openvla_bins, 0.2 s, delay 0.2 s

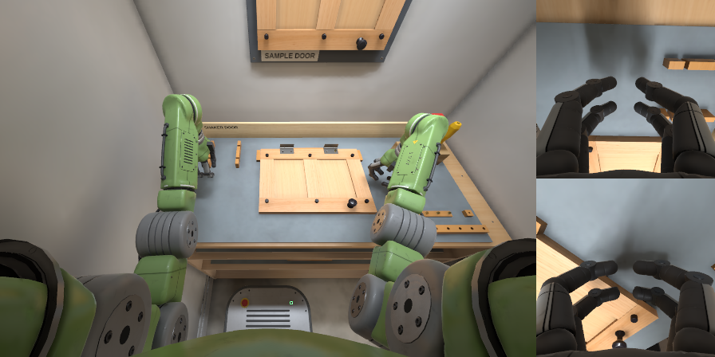R 429 5 752, -1 55 83, 67 62 -41, 16, tips 19 -16 131, 18 16 130, -18 16 131, -18 -15 131. L -219 -34 720, 0 56 83, 0 -83 56, 22, tips 19 19 146, 18 -19 147, -18 -20 147, -18 20 146. Base. Head 0 56. Camera 681, 0 -56 -83

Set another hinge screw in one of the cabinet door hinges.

147 145 118 127 145 151 33 128 128 128 128 128 128 128 128 128 128 128 128 128 128 128 128 128 128 46 128 128 128 128 128 128 128 128 128 128 128 128 128 128 128 128 128
